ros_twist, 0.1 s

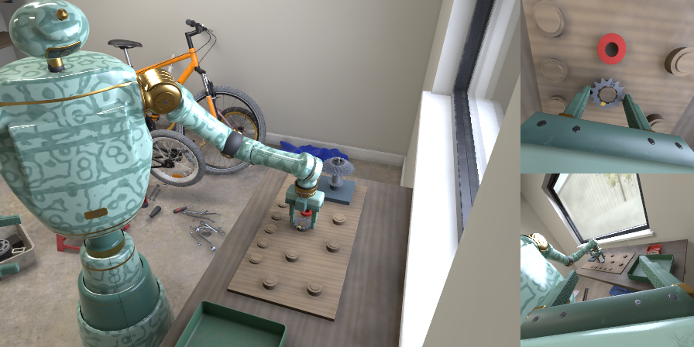R 401 -153 351, 7 99 -7, 98 -9 -19, 110. L 276 591 39, -1 0 -100, 76 65 -1, 59. Base. Camera 1153 25 919, -75 35 -56, 43 90 0

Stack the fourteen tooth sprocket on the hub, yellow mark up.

right_twist: {linear: {x: 0.000, y: 0.000, z: 0.000}, angular: {x: 0.00, y: 0.00, z: 0.00}}
right_gripper: {position: 0.110}
left_twist: {linear: {x: 0.001, y: 0.000, z: 0.077}, angular: {x: -0.02, y: 0.01, z: 0.27}}
left_gripper: {position: 0.049}
cmd_vel: {linear: {x: 0.000, y: 0.000}, angular: {z: 0.00}}
